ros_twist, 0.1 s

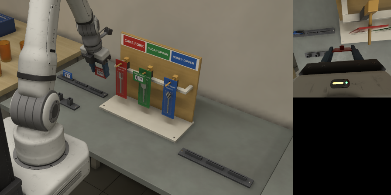R 518 101 187, 28 -2 -96, -9 -100 0, 57. Camera -557 -663 933, 74 38 -55, 48 -87 5

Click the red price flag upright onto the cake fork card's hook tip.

twist: {linear: {x: -0.064, y: -0.146, z: 0.084}, angular: {x: 0.02, y: -0.02, z: 0.01}}
gripper: {position: 0.047}
